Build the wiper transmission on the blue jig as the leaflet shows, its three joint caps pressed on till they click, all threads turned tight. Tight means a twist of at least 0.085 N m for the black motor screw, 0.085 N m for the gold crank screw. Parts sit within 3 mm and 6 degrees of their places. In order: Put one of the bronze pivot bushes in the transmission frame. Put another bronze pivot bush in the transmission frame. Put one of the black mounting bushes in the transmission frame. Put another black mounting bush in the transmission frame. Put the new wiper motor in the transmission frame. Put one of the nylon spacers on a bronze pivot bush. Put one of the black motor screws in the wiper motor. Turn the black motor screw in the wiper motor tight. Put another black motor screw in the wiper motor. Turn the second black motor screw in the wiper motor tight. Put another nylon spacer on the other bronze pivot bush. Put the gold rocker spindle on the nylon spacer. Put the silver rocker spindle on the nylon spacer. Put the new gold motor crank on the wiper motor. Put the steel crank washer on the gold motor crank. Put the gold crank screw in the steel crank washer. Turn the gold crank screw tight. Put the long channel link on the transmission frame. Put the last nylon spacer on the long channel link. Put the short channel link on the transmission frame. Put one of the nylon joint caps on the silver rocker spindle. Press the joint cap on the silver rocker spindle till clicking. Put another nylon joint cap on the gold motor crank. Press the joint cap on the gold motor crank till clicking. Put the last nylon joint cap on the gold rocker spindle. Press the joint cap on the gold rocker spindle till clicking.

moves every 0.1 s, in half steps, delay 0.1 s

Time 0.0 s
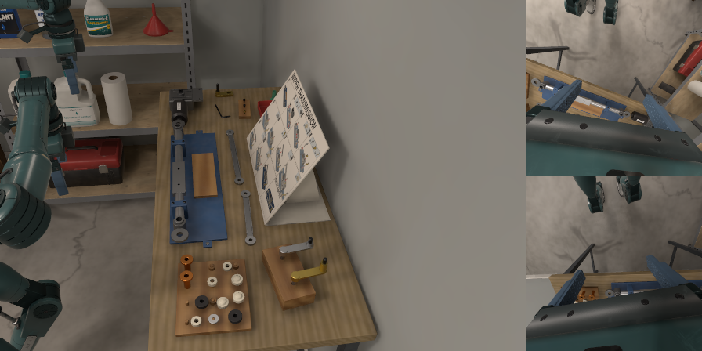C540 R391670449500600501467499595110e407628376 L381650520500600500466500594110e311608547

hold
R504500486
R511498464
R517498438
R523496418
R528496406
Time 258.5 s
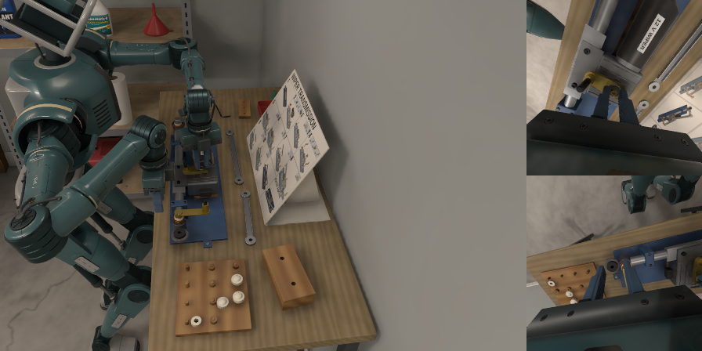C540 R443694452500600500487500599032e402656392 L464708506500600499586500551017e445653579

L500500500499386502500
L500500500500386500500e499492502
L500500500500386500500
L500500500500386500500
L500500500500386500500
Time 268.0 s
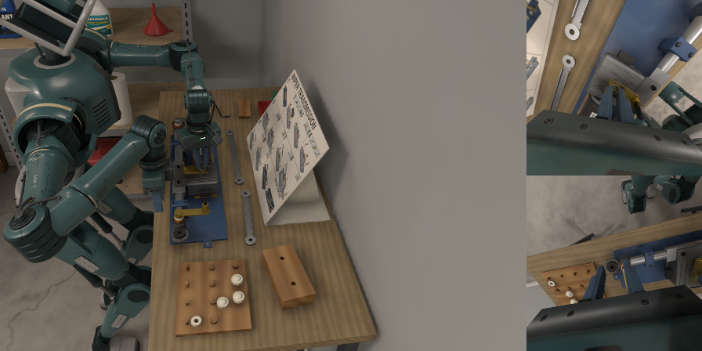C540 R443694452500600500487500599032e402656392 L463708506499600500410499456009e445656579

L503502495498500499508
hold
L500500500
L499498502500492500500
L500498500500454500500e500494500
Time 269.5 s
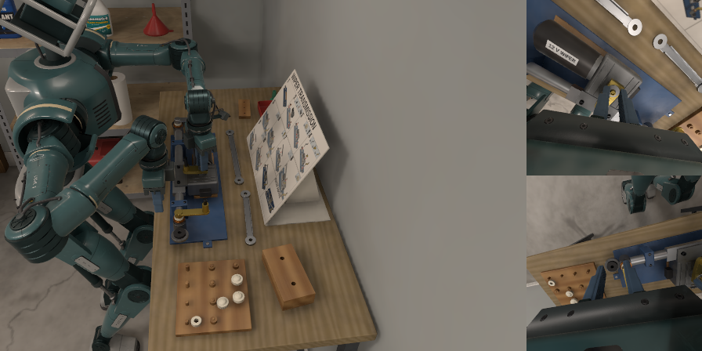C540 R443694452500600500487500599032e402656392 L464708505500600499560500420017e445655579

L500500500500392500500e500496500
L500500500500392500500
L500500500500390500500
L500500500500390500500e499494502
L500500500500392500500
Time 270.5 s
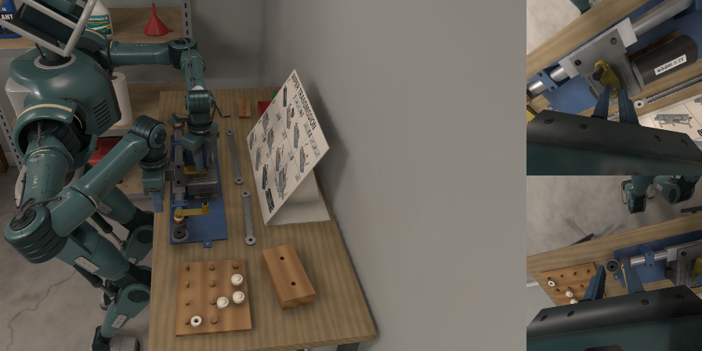C540 R443694452500600500487500599032e402656392 L464708506500600500544501590017e445653578

L500500500500438500483
L500500500500466500500
hold
hold
L499500497498508499500
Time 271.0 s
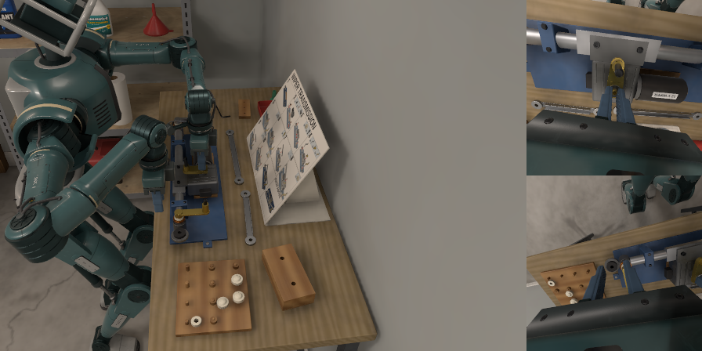C540 R443694452500600500487500599032e402656392 L464708506500600500496500600009e445653579

L499500497498544499500
L499500497500582500500
L499500497500600500500e500502500
L499500497499604502500
L499500497499604502500
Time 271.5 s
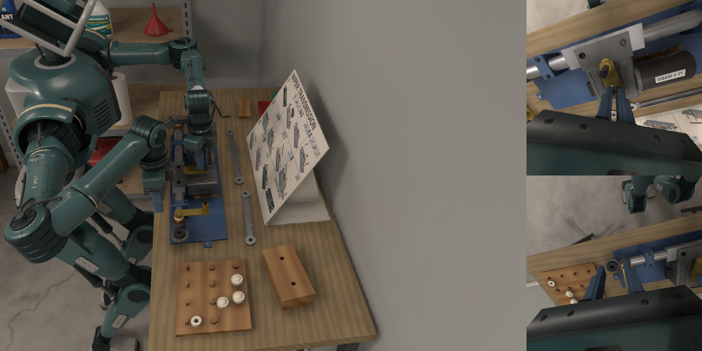C540 R443694452500600500487500599032e402656392 L464708506500600500544500590009e445654579

L501500498500602500500e499498502
L500500500500602500500
L500500500500602500500
L502500501500602500500
L502500501501598498500e500500500
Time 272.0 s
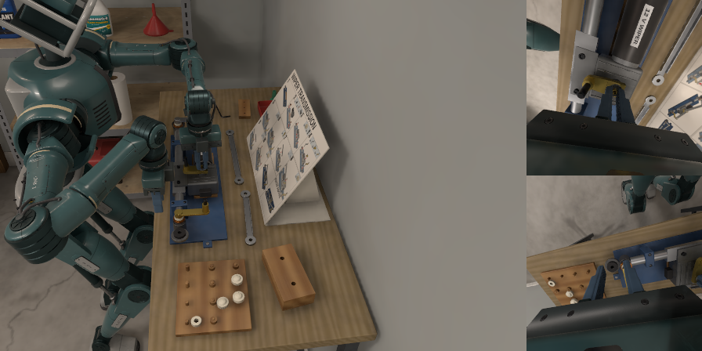C540 R443694452500600500487500599032e402656392 L464708505499600499599501515008e445655578

L503500502499580497500
L504500500498558499500
L504500500500532500500
hold
hold
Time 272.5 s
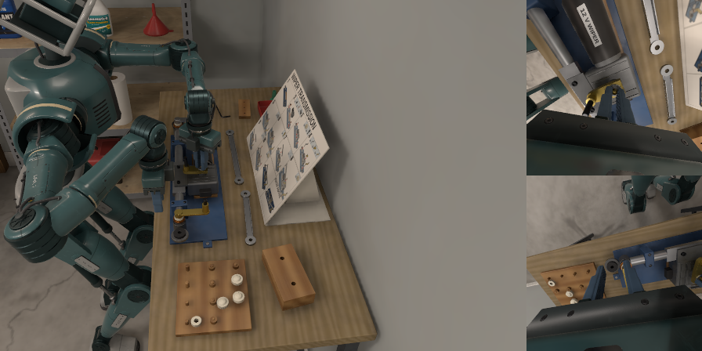C540 R443694452500600500487500599032e402656392 L463708505499600499588501453009e445655578

L504500500499500497510
L504500500499500497508
hold
hold
L500498500
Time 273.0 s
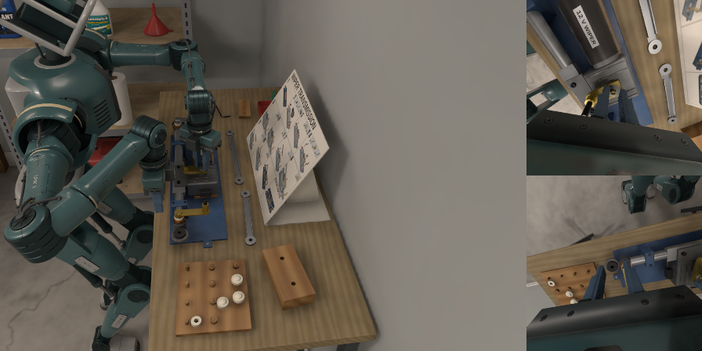C540 R443694452500600500487500599032e402656392 L464708505500600499588500452017e445655579

L500492500
L499486502500500500483
L499488502
L502494501
hold
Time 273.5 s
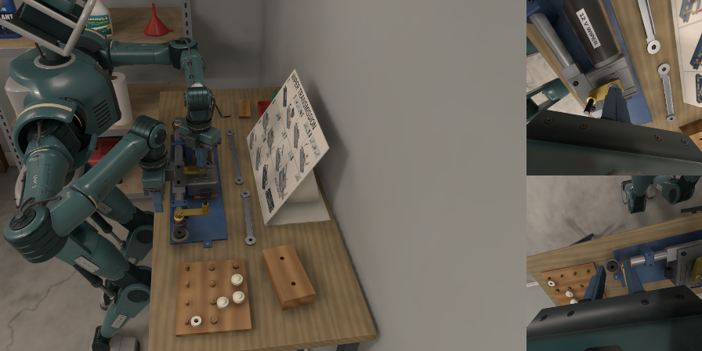C540 R443694452500600500487500599032e402656392 L464706506500600499588500452000e445654579

L500502500
L500510500
L500518500
L500522500
L500528500500502500500
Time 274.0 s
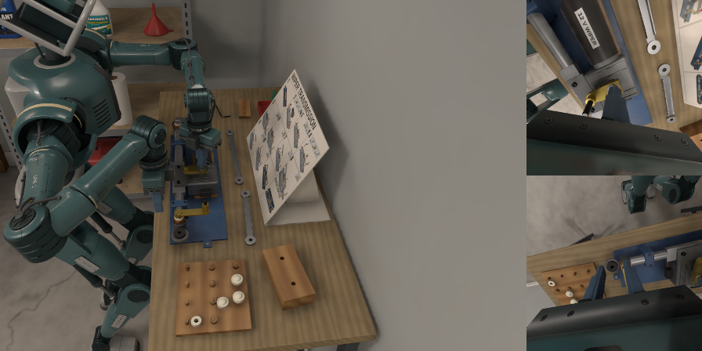C540 R443694452500600500487500599032e402656392 L464707506500600499588499452000e445655579

L500530500502514501500e500508500
L500530500502530501500e500506500
L500530500502536501500
L500530500501538503500
L500530500501540503500
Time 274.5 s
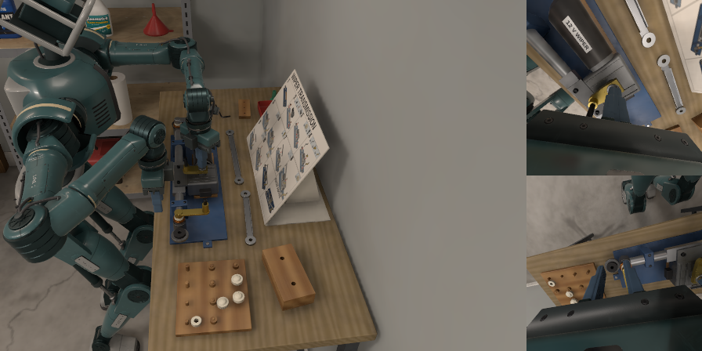C540 R443694452501600500487500599032e402656392 L464707506501600499576498435000e445654579

L500530500502536501500
L502530501502524501500
hold
hold
L502530501502516501500
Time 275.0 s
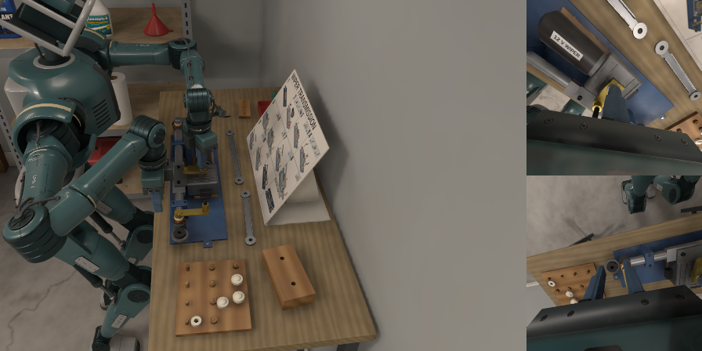C540 R443694452501600500487500599032e402656392 L464707506501600499561499421000e445655579

L500530500502532501500
L500530500502538501500
L501530503502538501500
L501530503502538501500
L501530503502536501500
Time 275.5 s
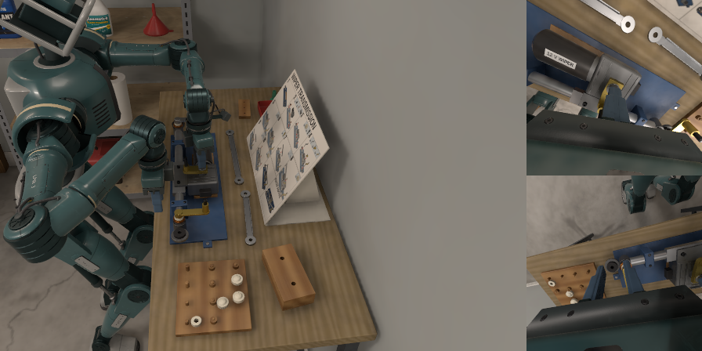C540 R443694452501600500487500599032e402656392 L464707505501600499537499407000e445655578

L502530504502524501500
hold
hold
L502520504e500502504
L502510504e500496500
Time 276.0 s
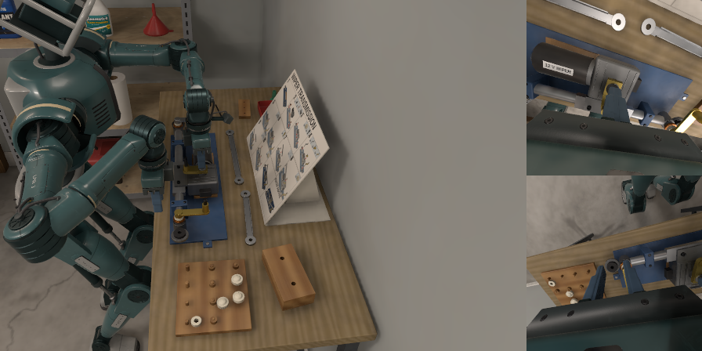C540 R443694452501600500487500599032e402656392 L464707505501600499524499403000e445655578

L502502504
L502494504500500500517
L502492504
hold
hold
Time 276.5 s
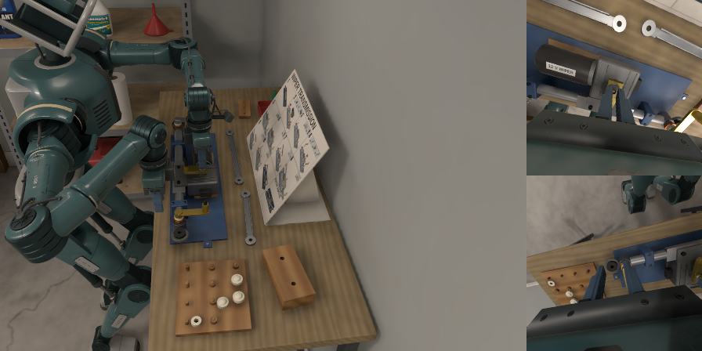C540 R443694452500600500487500599032e402656392 L464706506500600499524499403013e445654579

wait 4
L498502499
hold
hold
hold
L498508499
L497514501500500500483
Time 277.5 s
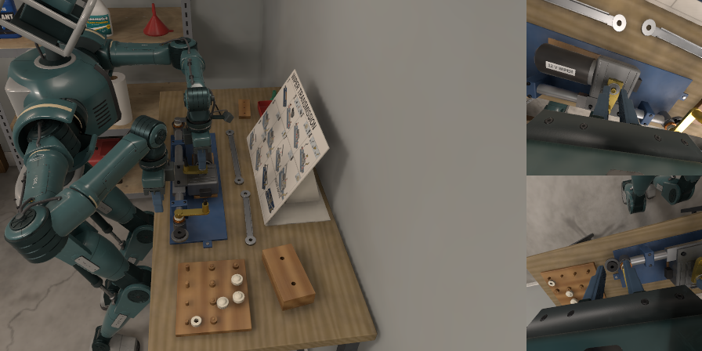C540 R443694452500600500487500599032e402656392 L464706506500600499524499403017e445654579

hold
hold
hold
L501502498500504500500
L501502498500524500500
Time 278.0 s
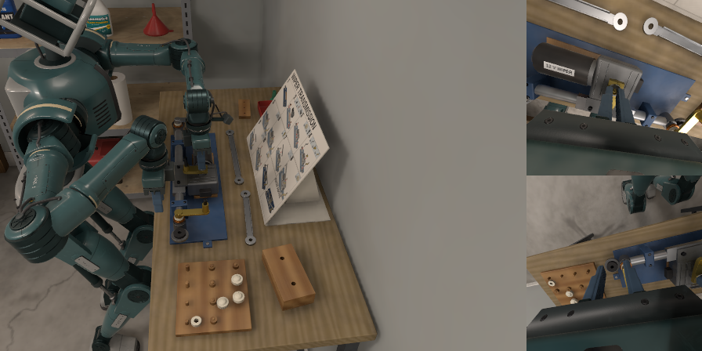C540 R443694452500600500487500599032e402656392 L463708506500600499524499403008e445655579

L501502498500542500500
L501502498500542500500
L499502497500534500500
L499502497500520500500
hold
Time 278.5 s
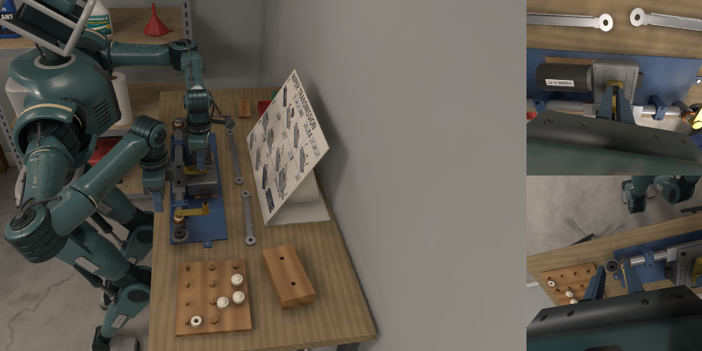C540 R443694452500600500487500599032e402656392 L463708506500600500496500400008e445655579

hold
L499502497499502502510
L499502497499500502509
hold
L500500500
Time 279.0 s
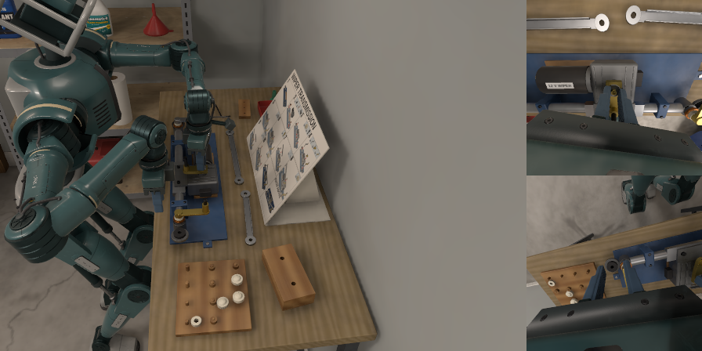C540 R443694452500600500487500599032e402656392 L463708506499600500493500400017e445656579

hold
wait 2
L499484502500498500500
L500468504500492500507
L505468515500474500500e499476513
L513478529500458500500
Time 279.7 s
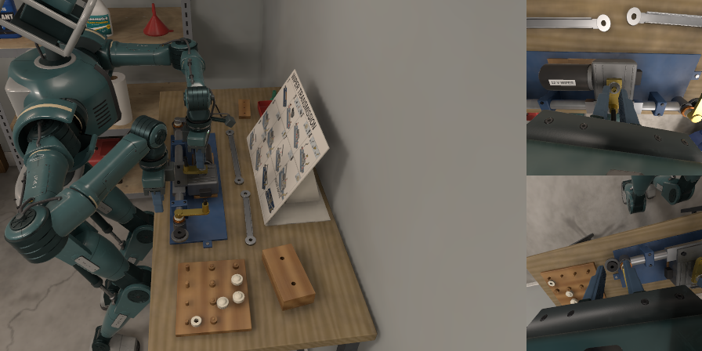C540 R443694452500600500487500599032e402656392 L463706506499600499494499400017e445654579

L522490551500444500500
L528500569500436500500
L530508580500432500500
L532514586500432500500
L533518587500432500500e487502567
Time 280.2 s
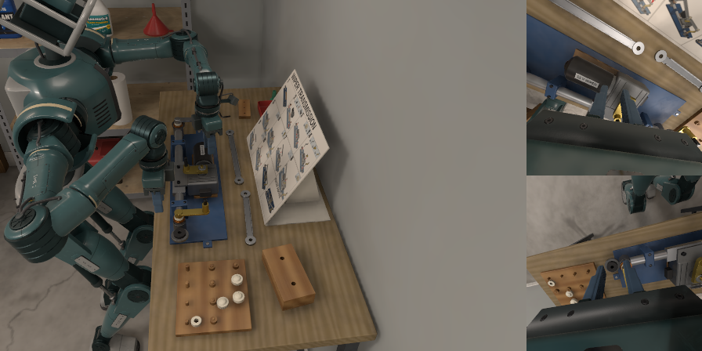C540 R443694452500600500487500599032e402656392 L469702521500600499546499411024e444653592

L535522588500432500500
L534524585502432501500
L533528584502432501500
L532532581500432500500
L529538575500432500500
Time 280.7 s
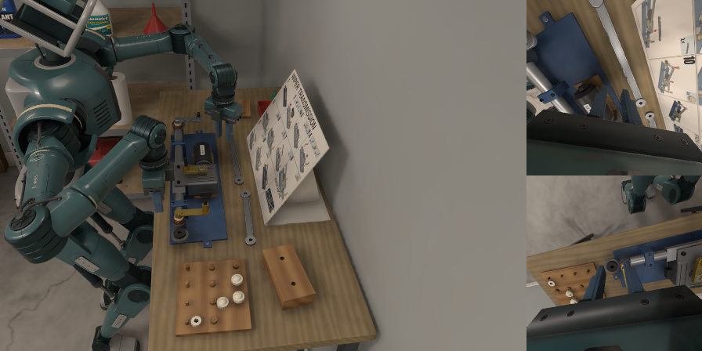C540 R443694452500600500487500599032e402656392 L478709545500600500590500457024e440655609

L524548560500434500500
L520552543501440498500
L511550524500458500500e494518510
L504542509500476500500
L501524503500488500500
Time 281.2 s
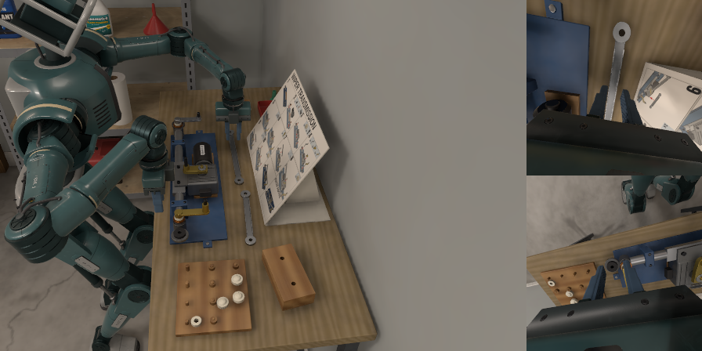C540 R443694452500600500487500599032e402655392 L484721559500600499599500512024e436662617

hold
hold
hold
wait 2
L500498500
hold
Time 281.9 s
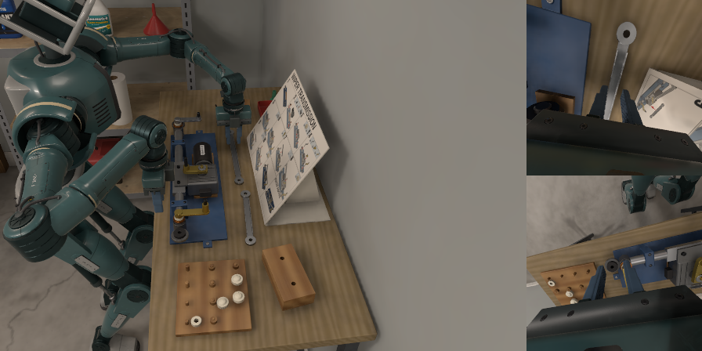C540 R443694452500600500487500599032e402655392 L484724559500600499599500517024e436663617

hold
hold
L498514499
L497528498
L497532498502498501500
L498524499
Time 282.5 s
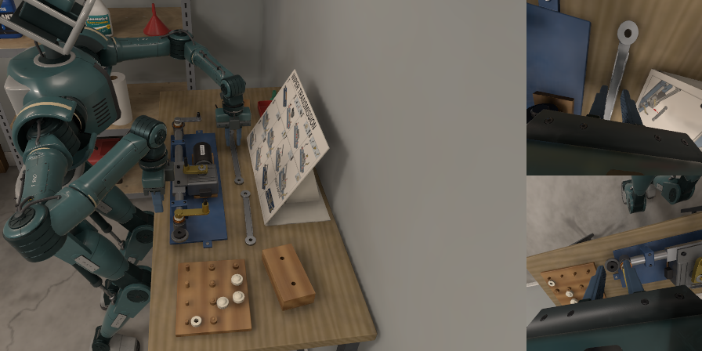C540 R443694452500600500487500599032e402655392 L484727559500600499599500517024e436664617

L500514500
hold
L500500500
L500498500500500500476
hold
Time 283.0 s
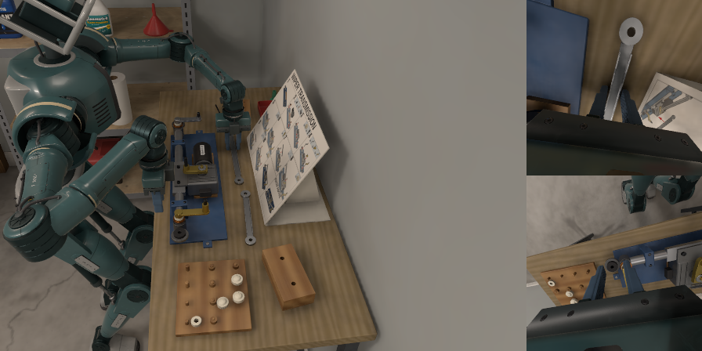C540 R443694452500600500487500599032e402655392 L483731559500600500598500518024e436666616

L500500500
hold
hold
hold
L500480500
L497458498498502499500
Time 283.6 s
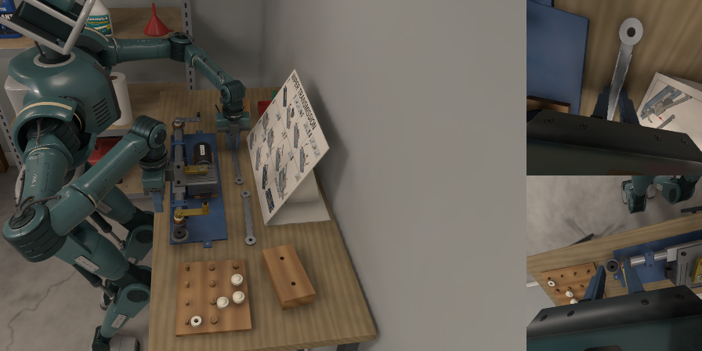C540 R443694452500600500487500599032e402655392 L483730559499600500598501518017e436666616

L492436495
L481426493498504499500
L467418489496506500500e495460516
L455418486496506500500e491460518
Re500500500 L448420482497508501500e490462515
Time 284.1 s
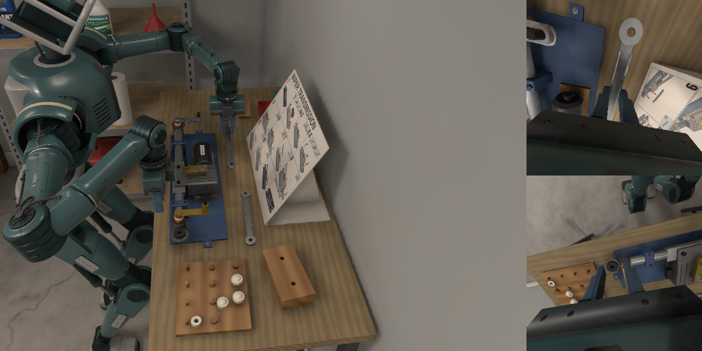C540 R444694452500600500487500599032e402655392 L478711557501600498599500514017e435658619

L440428479497510501500e492464509
L432438477494512501500
L429446475494512501500
L433472475494512501500
L445498475496512500500
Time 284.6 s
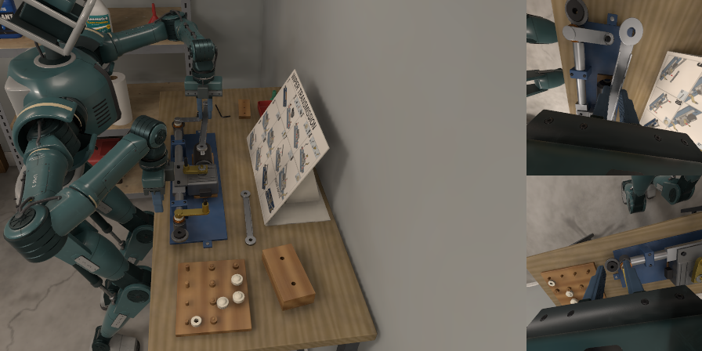C540 R443694452500600500487500599032e402655392 L461694551500600494600500504017e432650623

L466516483497508501500
L484524492497504501500
L495518497
hold
L500500500
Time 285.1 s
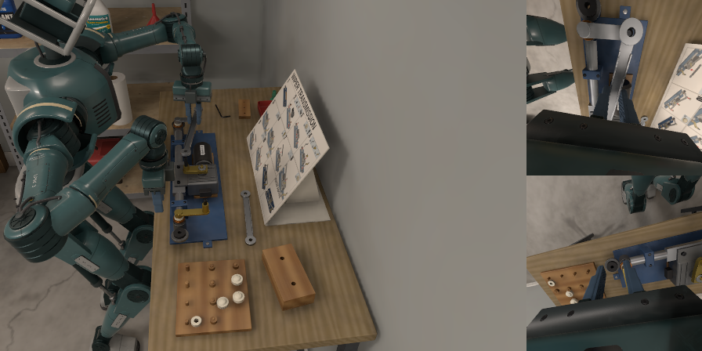C540 R443694452500600500487500599032e402655392 L454698547500600491600500499017e432652623

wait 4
L502500501
hold
L500500500499500502500
hold
hold
L500506500
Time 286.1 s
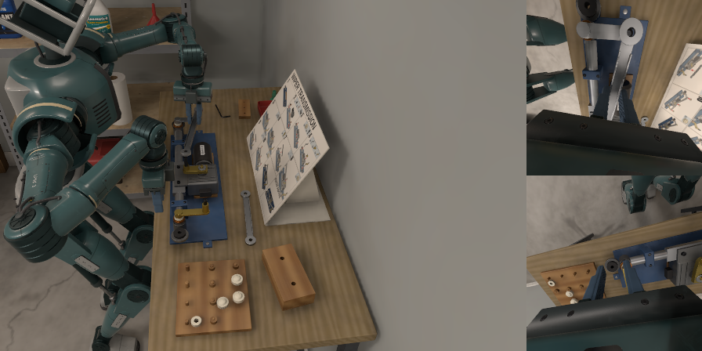C540 R443694452500600500487500599032e402655392 L454698548499600491600501499017e432652623

L498512499498502499500
L497514501
L499512502
L500510500503500499500
L500510500507500500500
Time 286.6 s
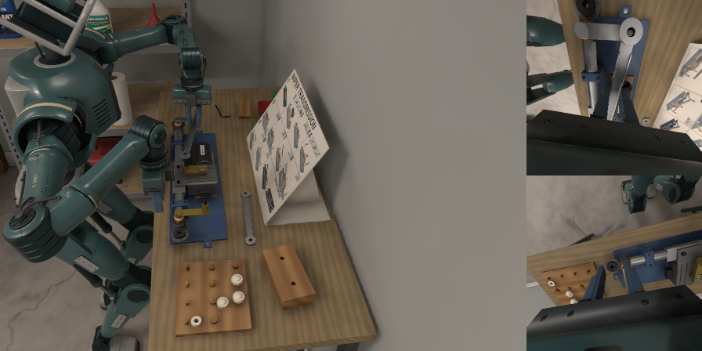C540 R443694452500600500487500599032e402655392 L454701548500600491600500498017e432654624

L502512501512500500500
L502514501514500500500
L502510501
hold
hold
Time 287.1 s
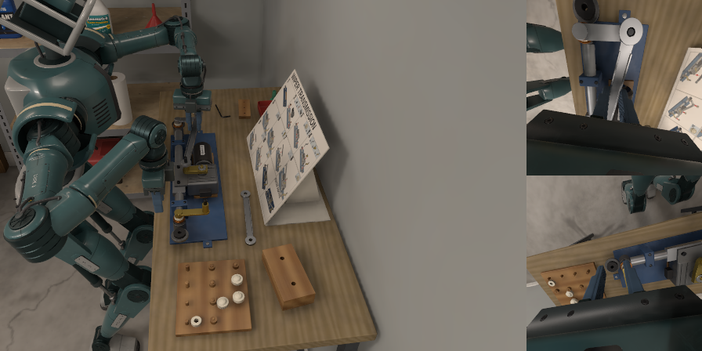C540 R443694452500600500487500599032e402655392 L454704548500600500600500498017e434654620

hold
L502504501
L502510501500500500510
L502510501
hold
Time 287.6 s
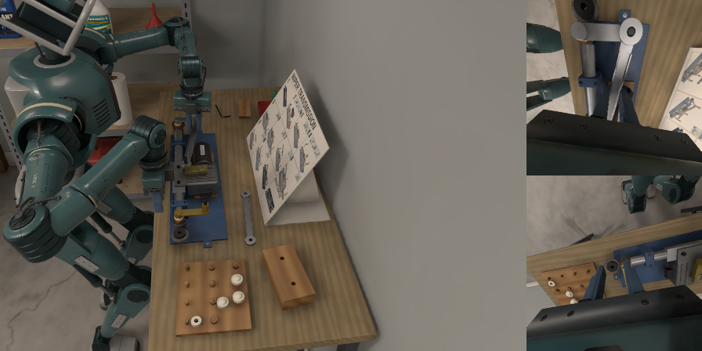C540 R443694452500600500487500599032e402655392 L454705548500600500600500498021e434654620

hold
hold
L498500499
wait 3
R510508480500504500503 L500478500
R519516458500510500500 L498456503e497470501
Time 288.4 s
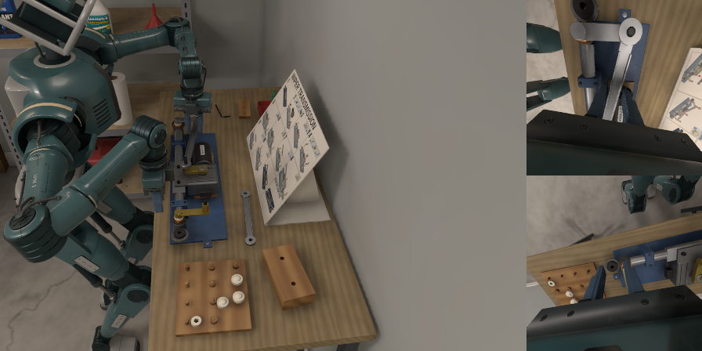C540 R444694452500600500487500599033e402655392 L454705548499600500600501498027e434655620

R528522435500514500500 L494452517500506500500
R534524422500516500500 L487464539500512500500
R538526413500520500500 L480484566500516500500
R540524409498520499500 L473498585500518500500
R543522409498520499500 L469510596500518500500
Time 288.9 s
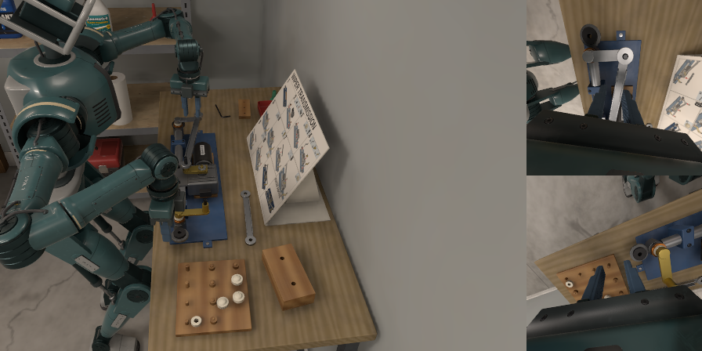C540 R453700432500600501503499600035e392658390 L451696558500600499599500489027e429650627

R543520409498520499500 L470516601500518500500
R543520409498520499500 L471522600500520500500
R543522409500520500500 L473524596502520501500e409514563
R543524409500520500500 L475526590502518501500e408508553
R542530410498520499500 L477526582500516500500
